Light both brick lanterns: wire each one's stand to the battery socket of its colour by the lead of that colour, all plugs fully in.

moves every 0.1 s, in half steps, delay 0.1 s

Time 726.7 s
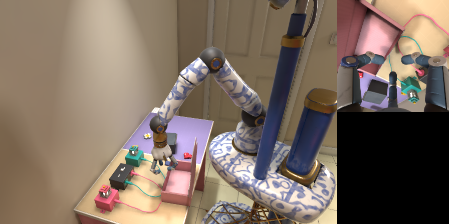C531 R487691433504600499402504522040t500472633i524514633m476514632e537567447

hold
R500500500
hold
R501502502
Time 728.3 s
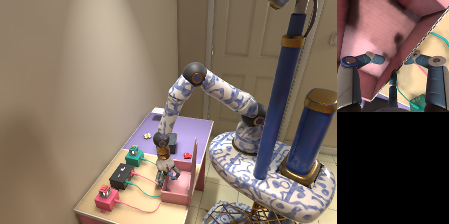C531 R490717443507600498403507521040t500472633i524514633m476514632e522581451

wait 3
Rt500503500i498498500m502498500
Rt500505500i496497500m504497500
Rt500505500
Rt500504500i496498500m504498500
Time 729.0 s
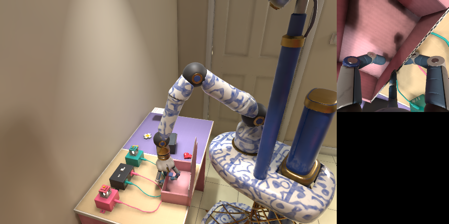C531 R490717442507600498403507522034t500476633i522512633m478512632e522582451

Rt500503500i496498500m504498500
Rt500503500i496498500m504498500
Rt500503500i496498500m504498500
Rt500504500i496497500m504498500
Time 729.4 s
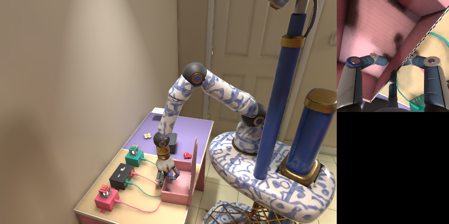C531 R490717442507600498403507522024t500480633i517510633m483510632e522582451

Rt500504500i496497500m504498500
Rt500504500i495497500m504498500
Rt500504500i495498500m504497500
Rt500504500i495498500m504497500
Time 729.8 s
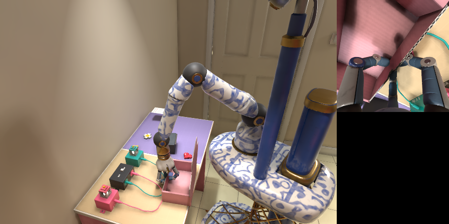C531 R490717442507600498403507522014t500484633i513507633m487508632e522582451

Rt500505499i495497499m504497500
Rt500505500i495497500m504498500
Rt500505500i495497500m504498500
Rt500499500i495497500m500500499
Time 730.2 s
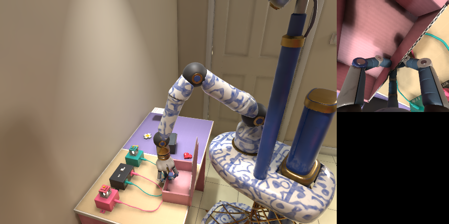C531 R490717442507600498403507522005t500489633i508505633m491505633e522582451

Rt500502497i497497496m503498497
Rt500505495i495495493m506496494
Rt500508494i493494491m509495493
Ri493494493
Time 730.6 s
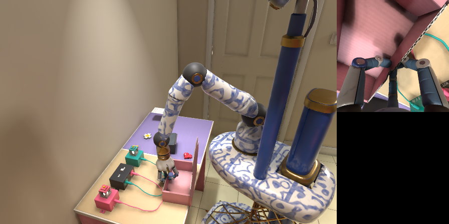C531 R490717442507600498403507522002t500489632i506505632m493505631e522582451

Rt500507496m507495495
Ri493495494
hold
R500498500
R500494500
R500488500
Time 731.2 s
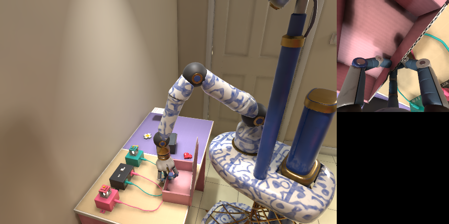C531 R490717442507600498403507521002t500489632i505505632m493505631e522582451

R500478500i493494494
R500472500
R497470503502502499500
R488472505502504499500
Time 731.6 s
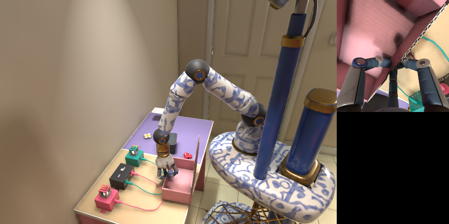C531 R490712443506600498403507522002t500489632i505505632m493505631e524579451

R475482511500506500500
R462492517500508500500
R456498519499510498500
R457500518500510500500
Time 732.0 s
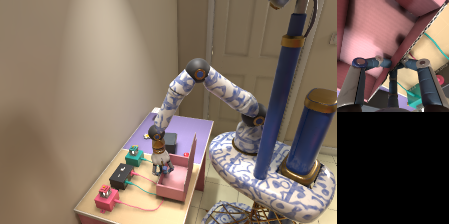C531 R483709445507600498404507527002t500489632i505505632m493505631e525578452

R468510514500506500500
R478516508500504500500
R490522503
R498524501
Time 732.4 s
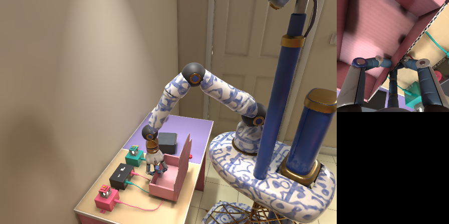C531 R477713447507600498405507531002t500489632i505505632m493505631e520584454

R500520500
R500512500
R500506500
hold
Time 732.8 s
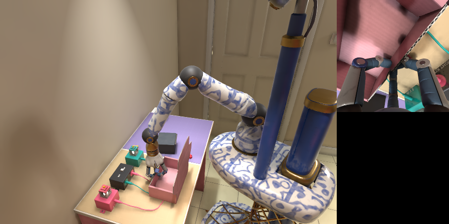C531 R477716447507600498405507531002t500489632i505505632m493505631e519586453

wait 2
Rt500503498i496497497m504497497
Rt500501500i499500500m501500500
Rt500499500i501500500m499500500
Rt500498500i502501500m498501500
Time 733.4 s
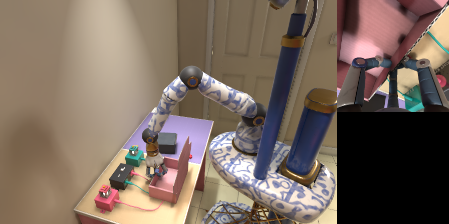C531 R477716448507600498405507531002t500489633i506505632m493505632e519586453

Rt500497499i502501499m498501499
Rt500497500i502501500m497502500
Rt500492500i509505500m492504501
Rt500492500i510505500m491504501
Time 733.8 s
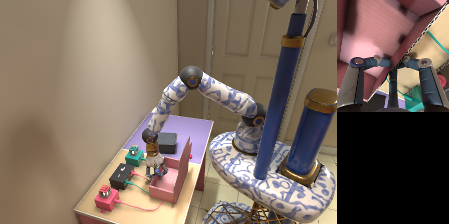C531 R477716447507600498405507531007t500486632i508506632m491506631e519586453

hold
Rt500498500
Ri502500501
hold
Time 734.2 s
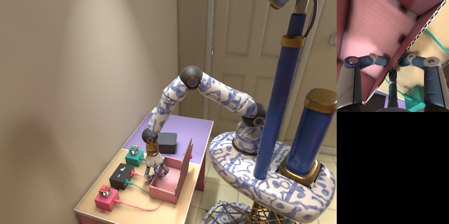C531 R477716447507600498405507531026t500478633i517511632m483510632e519586453

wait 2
R501494502t500495500i505503500m495503500
R501484502t500489501i510505500m490506501
R500470500t500487505i514508507m486508507
R500460500t500485511i513507511m487507511
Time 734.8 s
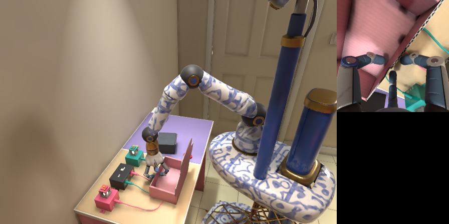C531 R477713448507600498405507531040t500471633i524514633m476514633e520585454

R500446500t500485512i515509512m485509512
R501438502501500502500t500485508i514508508m485508508
R502430509504500507500
R500422516505500512500
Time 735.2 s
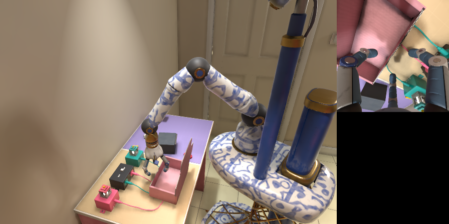C531 R477701448505600498405505531080t500452646i542524646m458524646e525577454

R501414523505500519500
R500412528508502522500t500498500
R501408533509502524500t500498500
R501408533509500526500
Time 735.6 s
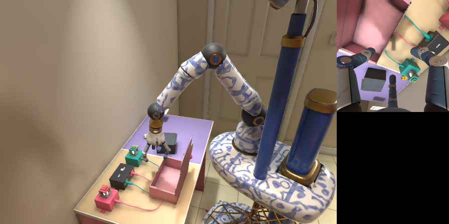C531 R476682454490599503406489532087t500449647i545526647m455526647e539565453

R500420528509500524500
R499434524508500519500
R499452517504500515500
R500470513502502509500
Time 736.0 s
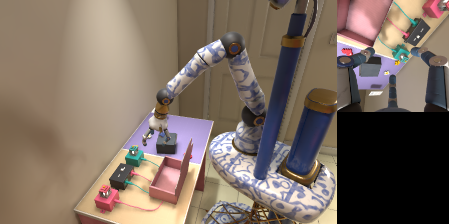C531 R476666460473596509409472530088t500448646i545526647m455526647e555555453

hold
R500498500
R500500500
hold
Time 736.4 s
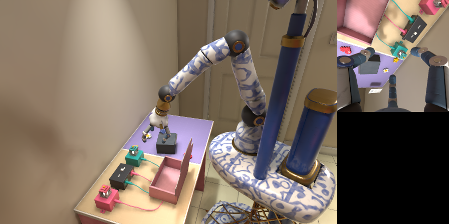C531 R476663461471595509410469531088t500448646i545526647m455526647e559554453

hold
hold
hold
hold
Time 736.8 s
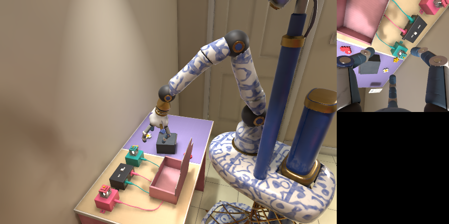C531 R476663461471595509410469531088t500448646i545526647m455526647e559554453

hold
hold
hold
hold
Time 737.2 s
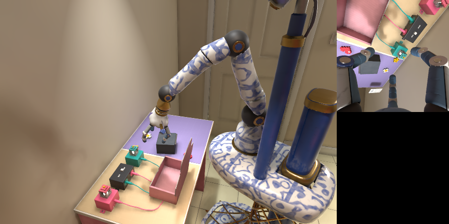C531 R476663461471595509410469531088t500448646i545526647m455526647e559554453

done
